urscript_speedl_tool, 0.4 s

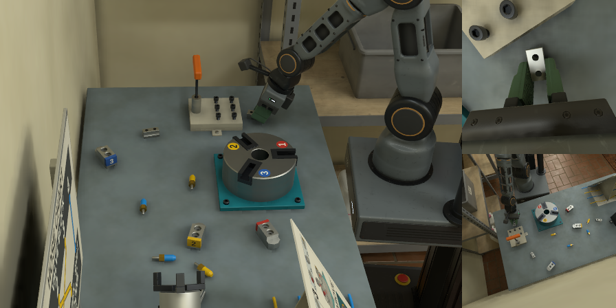R 129 1142 1590, -37 92 10, 25 0 97, 20. Base. Camera 1162, 3 63 78, 100 -5 0

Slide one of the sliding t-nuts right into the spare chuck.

speedl(in_tool([0.037, -0.020, -0.098, -0.11, -0.02, -0.31]), a=5)
rq_move(255)
set_base([0.000, 0.000, 0.000])
